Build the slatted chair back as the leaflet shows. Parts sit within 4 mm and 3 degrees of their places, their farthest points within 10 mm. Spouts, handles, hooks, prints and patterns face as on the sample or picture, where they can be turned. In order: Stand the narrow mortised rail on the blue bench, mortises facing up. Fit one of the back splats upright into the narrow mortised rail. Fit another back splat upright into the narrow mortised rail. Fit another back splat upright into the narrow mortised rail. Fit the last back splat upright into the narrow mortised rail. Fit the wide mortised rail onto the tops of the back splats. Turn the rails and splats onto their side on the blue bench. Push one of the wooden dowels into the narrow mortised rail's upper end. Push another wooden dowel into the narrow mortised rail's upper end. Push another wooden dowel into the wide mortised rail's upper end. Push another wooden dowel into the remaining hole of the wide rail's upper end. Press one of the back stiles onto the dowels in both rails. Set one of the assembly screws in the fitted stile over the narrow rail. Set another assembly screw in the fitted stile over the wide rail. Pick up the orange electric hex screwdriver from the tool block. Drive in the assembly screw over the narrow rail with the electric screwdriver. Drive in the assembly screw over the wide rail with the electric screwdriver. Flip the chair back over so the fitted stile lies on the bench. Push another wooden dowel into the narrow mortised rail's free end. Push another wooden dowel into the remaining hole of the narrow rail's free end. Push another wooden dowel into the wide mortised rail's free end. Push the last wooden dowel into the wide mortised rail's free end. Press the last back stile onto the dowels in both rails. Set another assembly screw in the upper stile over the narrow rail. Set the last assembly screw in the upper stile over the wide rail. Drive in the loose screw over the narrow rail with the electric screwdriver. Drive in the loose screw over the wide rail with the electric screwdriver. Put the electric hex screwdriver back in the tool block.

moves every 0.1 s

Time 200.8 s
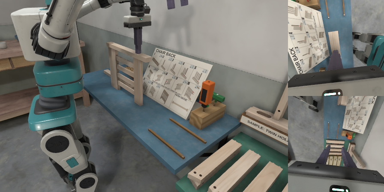C529 R528509413521598494580486558048e472482369 L494566480501600500421501439000e446505538

L499498503501500501520
L499487510
L499477518500501500500
L498480533499502499500
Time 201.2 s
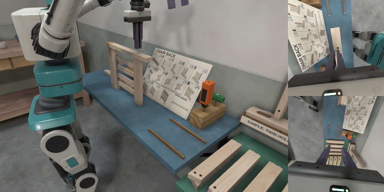C529 R528509413521598494580486558048e472482369 L494560484500600500421501439008e445503540

L497489546499503499500
L497502553499503500500e480503537
L497514552
L497522549500503500500
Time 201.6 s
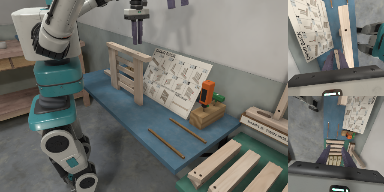C529 R528509413521598494580486558048e472482369 L492562508502600499418501443020e436505556

L498528547500503501500
L498531545499503501500
L497532544499503501500
L497532544500503501500
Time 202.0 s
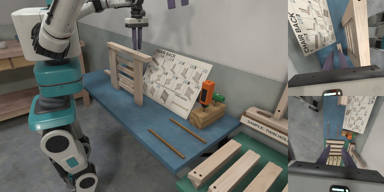C529 R528509413521598494580486558048e472482369 L491575529500600497415499447020e428514569

L497532544500503501500
L496532544500502501500
L494532544500502501500
L492531544501502500500e480512515
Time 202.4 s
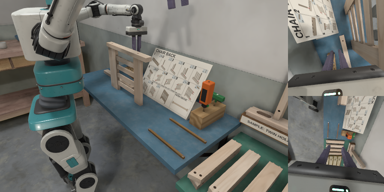C529 R528509413521598494580486558048e472482369 L489589548498600497413497450020e421522577

L491532544501502500500
L490533543501502500500
L489534542501502499500
L489535540
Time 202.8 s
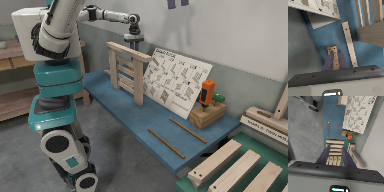C529 R529509413521598494580486558048e472482369 L485602565499600498412498452020e412529582

L488536538501501499500
L488535534502501499500
L489532529
L493526519
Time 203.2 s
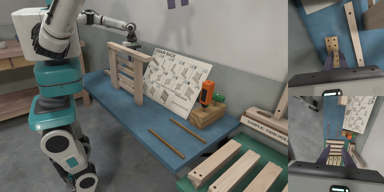C529 R528509413521598494580486558048e472482369 L479619581500600499411499453020e406535585

L497520509501500500500
L499511503
hold
hold
hold
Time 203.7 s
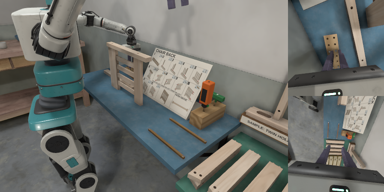C529 R528509413521598494580486558048e472482369 L478623583500600500411500454020e405537585

hold
L501507500
L501514499
L500515499500501500500
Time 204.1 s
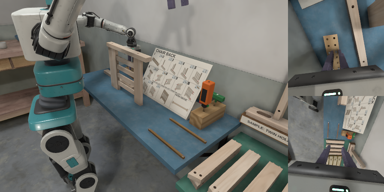C529 R528509413521598494580486558048e472482369 L478627582500600500411500454020e406539585

L500512500
L500507500
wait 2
L500500500500500500480
hold
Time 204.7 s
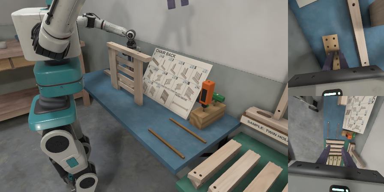C529 R528509413521598494580486558048e472482369 L478629582500600500411500454020e407540585

hold
hold
hold
hold
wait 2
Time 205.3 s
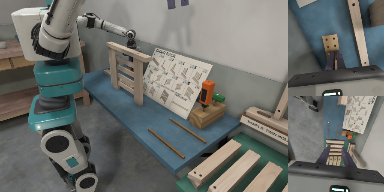C529 R528509413521598494580486558048e472482369 L478629582500600500411500454009e407540585

L500485500
L500471500e495485503
L500464500
L500464497
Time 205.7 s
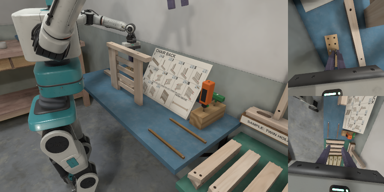C529 R528509413521598494580487558048e472483369 L478619582500600500411501454009e405535586

L502466486
L503470475
L505471464
L505471458
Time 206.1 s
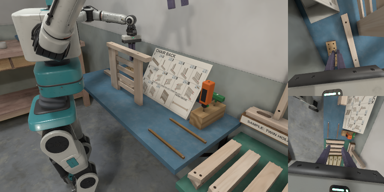C529 R528509413521598494580487558048e472482369 L480603570500600501411501454009e406530585

L505470457
L506469457
L506468458e517482490
L506467459e518480488
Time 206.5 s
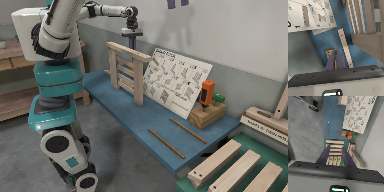C529 R528509413521598494580486558048e472482369 L483589551500600500411501454009e413523581

L506466459
L506466460
L506465461
L505465461
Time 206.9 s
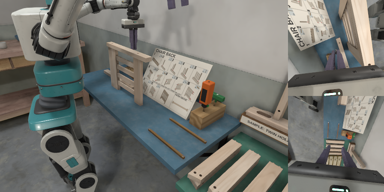C529 R528509413521598494580487558048e472482369 L486574533500600500411500454009e421515575

L505464461
L506464460
L506466460
L506467459
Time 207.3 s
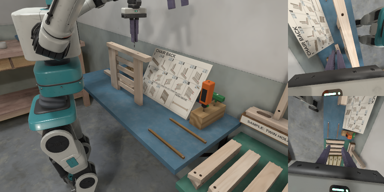C529 R528509413521598494580487558048e472482369 L488558516500600500411500454009e430507564

L507469458e516478467
L507472456
L507477453
L507485452
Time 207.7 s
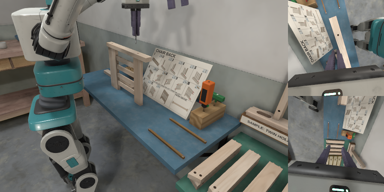C529 R528509413521598494580487558048e472482369 L491547498500600500411500454009e438498548

L507496454
L507505460
L505512474
L502515488
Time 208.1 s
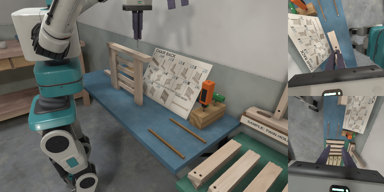C529 R528509413521598494580486558048e472482369 L493549481500600500411500454009e444498535

L500510496
L500503500
hold
hold
hold
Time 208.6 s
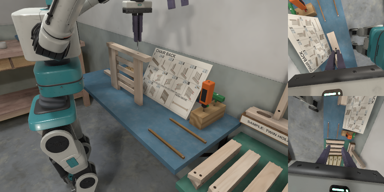C529 R528509413521598494580486558048e472482369 L493551480500600500411500454009e444499535

L501504501
L501508501
L501509501
L501508501
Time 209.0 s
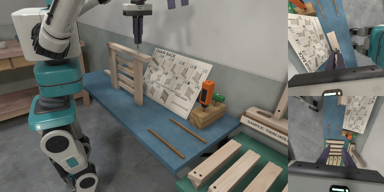C529 R528509413521598494580486558048e472482369 L494554481500600500411500454009e445500536

L500508500
L500508500
L500508500
L500507500
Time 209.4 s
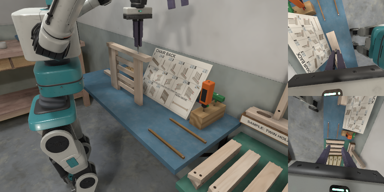C529 R528509413521598494580486558048e472482369 L494558481500600500411500454009e445502537

L500504500
L500502500
hold
L500500500
L500500500
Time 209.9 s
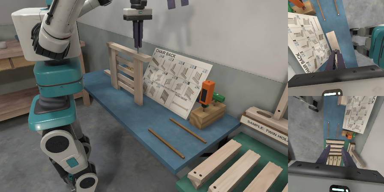C529 R528509413521598494580486558048e472482369 L494558481500600500411500454009e445502537

L500503500
L500506500
L500507500
L500506500500500500512
